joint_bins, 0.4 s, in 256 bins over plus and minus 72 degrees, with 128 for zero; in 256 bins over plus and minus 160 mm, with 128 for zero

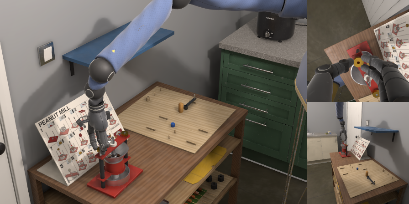R joints 97 4 -129 63 -58 23 -145, 944 -11 1022, -1 -1 -100, 46 -89 0, 18, tips 0 -22 176, 15 18 177, -15 19 178. Torso joints 919. Base. Camera 715 1521 2129, 1 -86 -51, -100 0 -1

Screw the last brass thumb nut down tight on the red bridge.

128 127 127 126 127 130 127 6 128 128 128 128 128 128 128 128 128 128 128 128 128
